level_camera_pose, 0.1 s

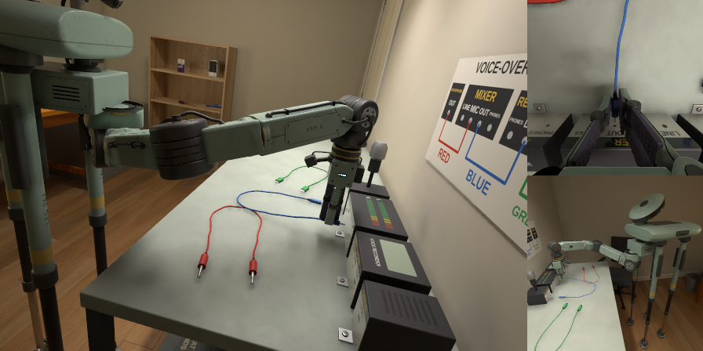R 207 325 641, 0 100 0, 21 0 98, 11. Base. Camera 381, 5 36 93, 99 -14 0
R552581410500600500521500598011 B500500500

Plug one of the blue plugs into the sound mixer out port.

R554581410500600500521500598000
